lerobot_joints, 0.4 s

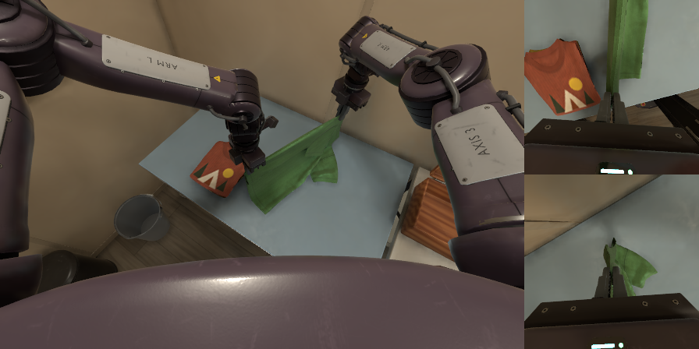R joints 92 13 -136 27 -67 41 -10, 668 -309 979, 0 0 -100, -85 -53 0, 4. L joints 108 9 -125 96 -56 15 118, 459 21 978, 0 0 -100, -85 -53 0, 3. Torso joints 822. Base. Camera 125 -4 1517, 50 -2 -86, -5 -100 0
{"right_j1.pos": 91.9, "right_j2.pos": 13.0, "right_j3.pos": -136.2, "right_j4.pos": 26.8, "right_j5.pos": -66.6, "right_j6.pos": 40.6, "right_j7.pos": -9.8, "right_grip.pos": 4, "left_j1.pos": 108.5, "left_j2.pos": 9.0, "left_j3.pos": -124.6, "left_j4.pos": 96.2, "left_j5.pos": -56.5, "left_j6.pos": 14.6, "left_j7.pos": 118.0, "left_grip.pos": 3, "t1.pos": 822.5, "forward.pos": 0.0, "left.pos": 0.0, "turn_left.pos": 0.0}

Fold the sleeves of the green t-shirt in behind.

{"right_j1.pos": 91.7, "right_j2.pos": 13.1, "right_j3.pos": -136.1, "right_j4.pos": 26.8, "right_j5.pos": -66.4, "right_j6.pos": 40.5, "right_j7.pos": -9.7, "right_grip.pos": 1, "left_j1.pos": 108.4, "left_j2.pos": 8.3, "left_j3.pos": -124.6, "left_j4.pos": 95.8, "left_j5.pos": -56.9, "left_j6.pos": 14.7, "left_j7.pos": 118.3, "left_grip.pos": 1, "t1.pos": 822.5, "forward.pos": 0.0, "left.pos": 0.0, "turn_left.pos": 0.0}
